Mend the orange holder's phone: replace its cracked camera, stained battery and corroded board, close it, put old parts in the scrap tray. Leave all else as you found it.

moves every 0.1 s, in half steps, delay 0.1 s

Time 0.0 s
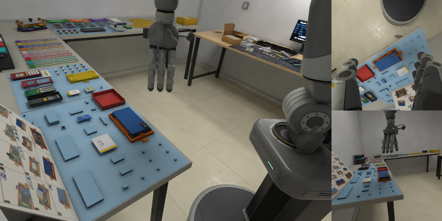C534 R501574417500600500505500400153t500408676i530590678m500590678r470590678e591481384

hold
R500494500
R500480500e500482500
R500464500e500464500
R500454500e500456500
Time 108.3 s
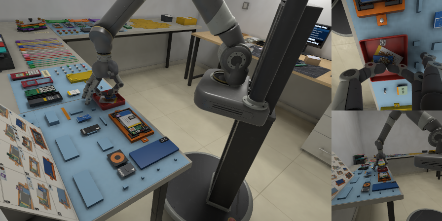C534 R442626457501600500412501453003t500486658i530597676m500511660r470600675e512489458

R502514498
hold
hold
hold
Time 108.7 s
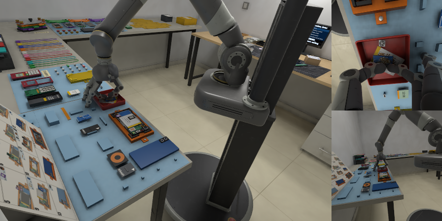C534 R442629457500600500412500453003t500486658i530598676m500511660r470600675e511489458

hold
R500502500t500504498m500494497
Rt500499500m500499500
R500500500t500498500m500502500
R500494500t500497500m500503500
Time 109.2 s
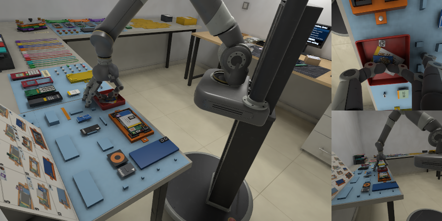C534 R442629457500600500412500453003t500485658i530598676m500511660r470600675e511489458

R500488500t500496500m500505500
R500482500i500503498m500504500r500503498
R500476500i500515491r500514491
R500474500i500517490r500516490
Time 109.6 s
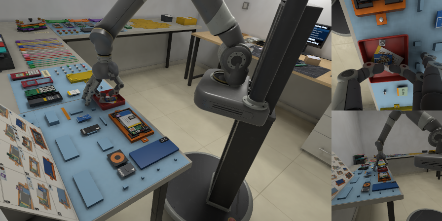C534 R442625457500600500412500453012t500482658i530602673m500516660r470604672e513487458

R500476500i500516489r500516489
R500482502i500513490r500512490
R500490502500500500500i500510492r500509493
Ri500507494r500506495
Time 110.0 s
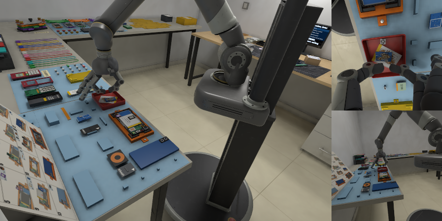C534 R442621457500600500412500453012t500481657i530621660m500517660r470621660e515486458

Ri500504497
Rr500501499
R500498498m500499499
R495490489t500502499i500499501m500496498r500499501
R491482477t500502501i500500499m500498500r500501500e504496482
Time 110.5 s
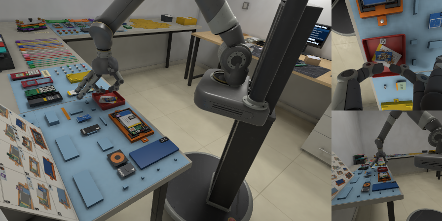C534 R442621457500600500412500453012t500481657i530625657m500516660r470624657e515485457

R481482449497494504500t500502499i500499501m500496498r500499501
R470488423495486505500t500505498i500495504m500493497r500495504
R466496412495486505500t500501501i500501499m500501501r500500499
R466500410497488508500t500500501r500504496
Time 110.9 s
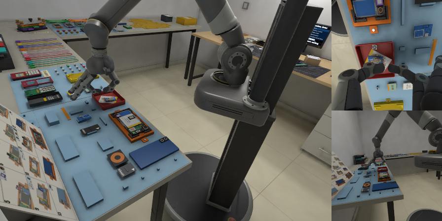C534 R437617444498600498415497447003t500484656i530622659m500510658r470619662e514486452

R464500410497486508500r500505496
R466500412495486505500r500505496
R469512421495488505500r500505496
R473522434495490505500
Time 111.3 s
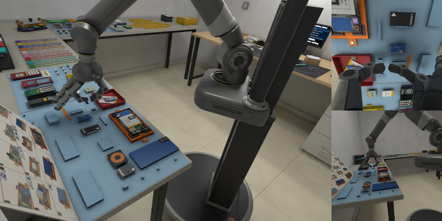C534 R429618425494600495421492439007t500484658i530625657m500514660r470622659e509491446

R484528457
R493526481
R499516496
R500508500500500502500
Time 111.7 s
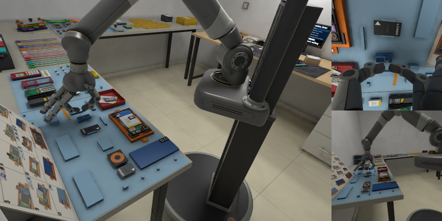C534 R425623417492599493423490437008t500484658i530625657m500514660r470625657e506495444

hold
hold
hold
R500508502
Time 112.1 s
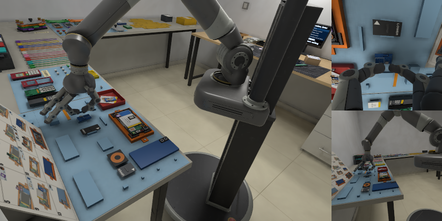C534 R425624417492599493423489437008t500484658i530625657m500514660r470625657e506495444

R500518502500502500500
R498522500
R498518498
R498514500
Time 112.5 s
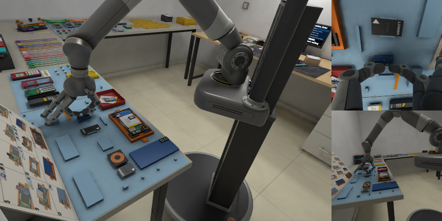C534 R425628417492599493422489438008t500484658i530625657m500514660r470625657e504497443

R500510500
R500504500
Rt500499501
hold
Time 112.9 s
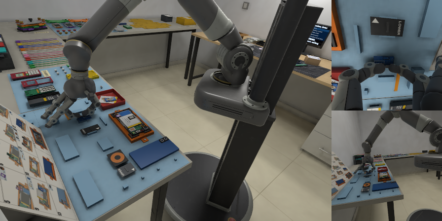C534 R425629417492599493422489438007t500484657i530625657m500514660r470625657e503497443

hold
Rt500504501m500495500
hold
Rm500498500
Rt500504501m500500499
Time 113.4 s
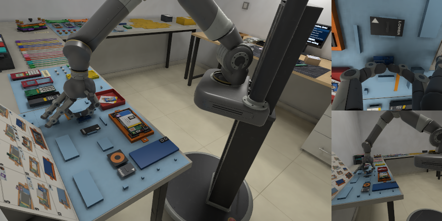C534 R425629417492599493422489438003t500487657i530625657m500513661r470625657e503497443

Rt500500499i500499501m500495497r500499501
Rt500502498i500494505m500490494r500495504
Rt500504497i500493506m500485492r500493506
Rt500505497i500492506r500493506
Ri500492506r500492506
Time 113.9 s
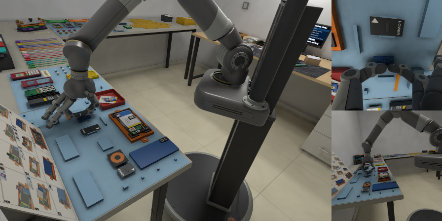C534 R425629417492599493423489438003t500487657i530619661m500513661r470620661e503497443

R500500500i500492506r500492506
R502494500i500492505r500492506
R502488500i500492505r500492505
R500478500i500492505r500492505
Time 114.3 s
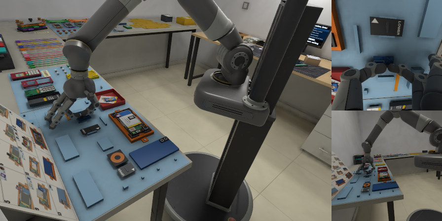C534 R425628417492599493423489438003t500487657i530610668m500512661r470611668e504497443

R500472500i500492505
R500476500i500492505r500494503
R500488500i500491504r500495503
hold
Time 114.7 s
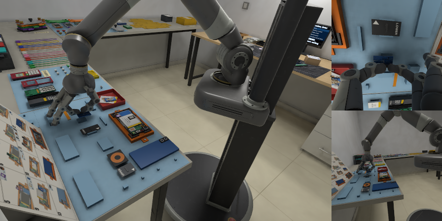C534 R425623417492599493423489438003t500486658i530600674m500512661r470602673e506495444

Ri500496502m500488493r500496502
hold
R508492503
R519480507
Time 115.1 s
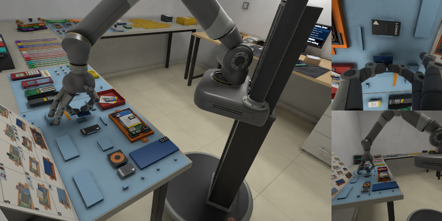C534 R425623417492599493423489438003t500486658i530595676m500512661r470598675e506494444

R544476514498500498500r500498500
R574484523499500494500
R595494530499500490500r500498501
R601498530499498490500
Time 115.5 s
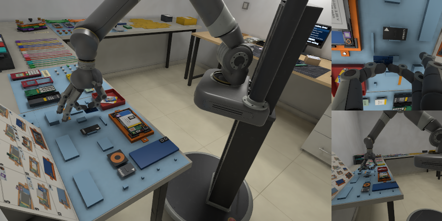C534 R437620420494600493422491438003t500486658i530595676m500512661r470595676e515486447

R600500532497498490500
R599502530497500490500
R583510526499500490500
R556520516
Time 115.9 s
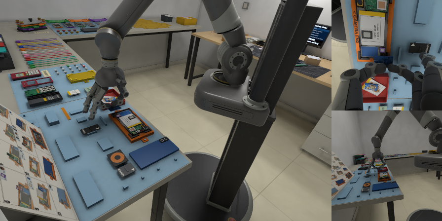C534 R459620426501600491422495437003t500486658i530595676m500512661r470595676e524479451

R531524508
R512520504
R502512502
hold
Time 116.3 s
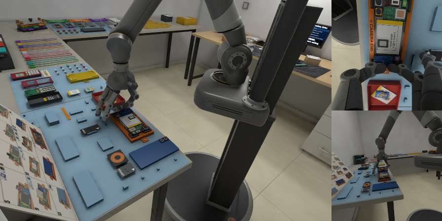C534 R465624428503600491422496437003t500486658i530595676m500512661r470595676e524480451

R500500500
hold
hold
R500504500
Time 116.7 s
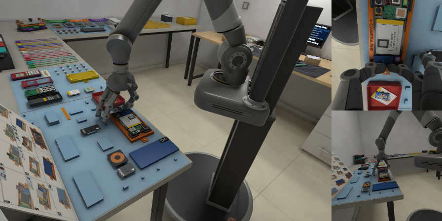C534 R465625428503600491422497437003t500486658i530595676m500512661r470595676e524480451

R500508500502500498500
R500508500
R498506500
R498504498
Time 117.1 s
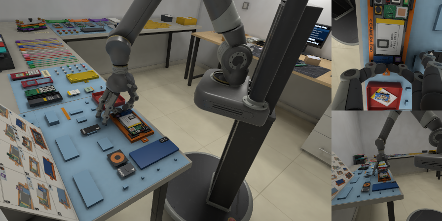C534 R465626428504600492422498437003t500487657i530595676m500512661r470595676e522480451

R496504497
R498504498495502505500
R500504502493502509500
R499502504497500508500
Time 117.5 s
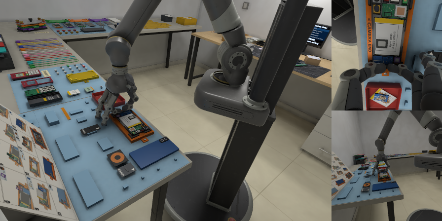C534 R465626427501600490422495438003t500486658i530595676m500512661r470595676e523480452

R497502504503500505500
hold
hold
Rt500505497m500491495
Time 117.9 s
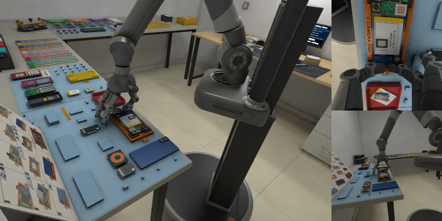C534 R464626428498600491422493438003t500486657i530595676m500512661r470595676e524479451

R498500502t500502499m500497499
R498498502t500499500m500501500
Rt500498500m500502500
R500492502t500496500m500504500
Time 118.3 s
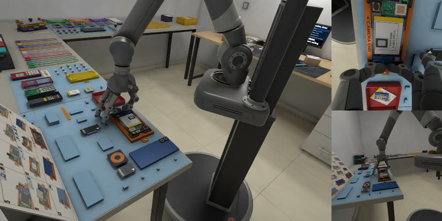C534 R464626428498600491422493438004t500485657i530595676m500512661r470595676e524479451

R500488500t500492500i500508496m500508500r500508496
R500484500t500491500i500517491m500510499r500517491
R502482498i500523486m500507499r500518489
R516478488502500500500i500519487r500515490
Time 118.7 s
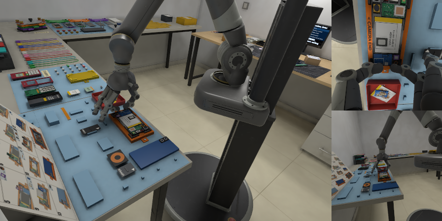C534 R464623428498600491422493438021t500477657i530611668m500521660r470609669e526478451

R532478476504500501500r500512491
R548488462508500499500i500507494r500511491
R555498457512502500500i500505496
R545506466510502499500r500504496
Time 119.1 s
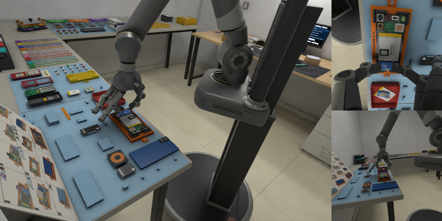C534 R473620421498600497422496438024t500475657i530623659m500522660r470622659e533474445

R529508478
R511508491i500501499
R504506499
hold
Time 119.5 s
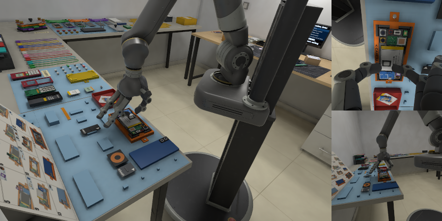C534 R477622418498600499422498438024t500475657i530623658m500522660r470624657e534474443

R500502500
hold
hold
R500508500
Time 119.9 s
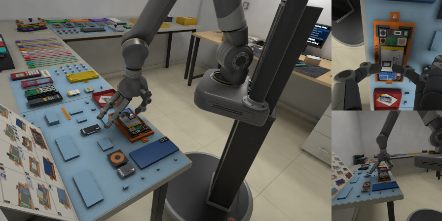C534 R477622418498600499422498438024t500475657i530623658m500522660r470624657e533474443

R500514498
R498516498
R498514500
R500512502
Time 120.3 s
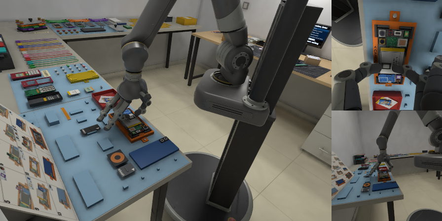C534 R477625417498600499422498438024t500475657i530623658m500522660r470624657e531476442

R502508500
R500504500
hold
hold
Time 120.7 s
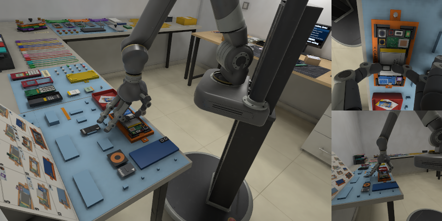C534 R477626417498600499422498438024t500475657i530623658m500522660r470624657e530476442

hold
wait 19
Rt500504500m500496500
Rt500505500m500495500
Rm500495500
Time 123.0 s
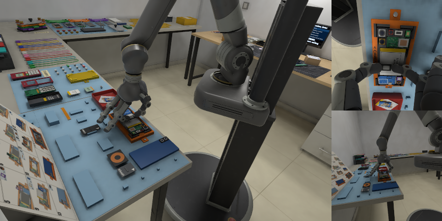C534 R477626417498600499422498438020t500477658i530623658m500520660r470624657e530476442

Rt500499500m500499500
Rt500501499i500500499m500496498r500498502
Rt500503498i500496503m500492496r500495505
Rt500505497i500493506m500490495r500493506
R502498500i500493505r500492506
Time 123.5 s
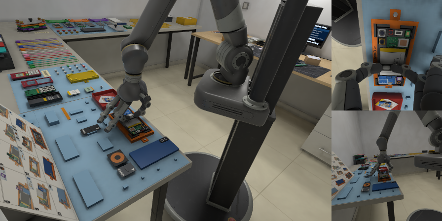C534 R477626417498600499422498438019t500477658i530617663m500520660r470622659e530476442

R500496500t500506497i500494504r500492506
R500490500i500495503m500490495r500492506
R500484500i500492505r500492505
R500476500i500492505r500492505
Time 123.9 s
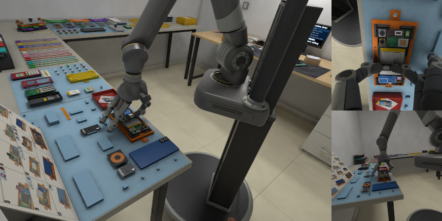C534 R477625417498600499422498438019t500477658i530610668m500520660r470612667e531475442

R500472500i500492505r500492505
R500480500i500494503r500492505
Rr500492504
hold
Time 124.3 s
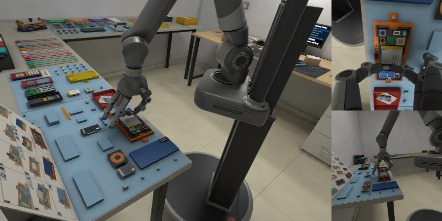C534 R477620417498600499421498438019t500477658i530601674m500520660r470602673e535474443

Ri500496501r500496502
R500500502i500496502r500496501
R495504509
R487506520
